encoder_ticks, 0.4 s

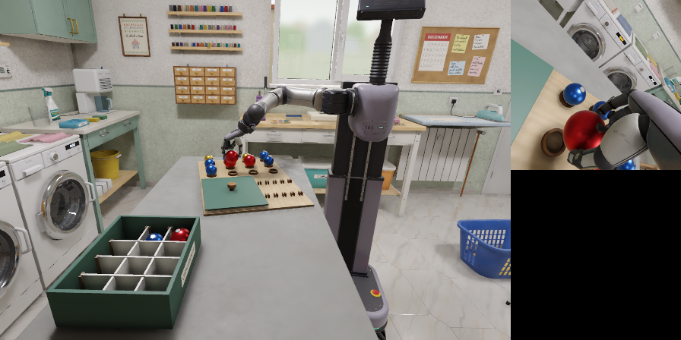R joints 87 132 83 121 -131 -76 87, 192 -568 978, 0 0 -100, -1 -100 0, 34, tips 13 7 104, 13 71 105, 5 37 57, -8 35 51. Torso joints 823. Base. Camera 1290 -302 1315, -93 -14 -34, -16 99 2
3033,3551,2995,3424,562,1179,3043,34,13,7,104,13,71,105,5,37,57,-8,35,51,823,0,0,2048

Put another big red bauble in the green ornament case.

3026,3461,3060,3205,588,1112,3039,20,13,12,104,13,67,105,5,37,57,-8,35,51,823,0,0,2048
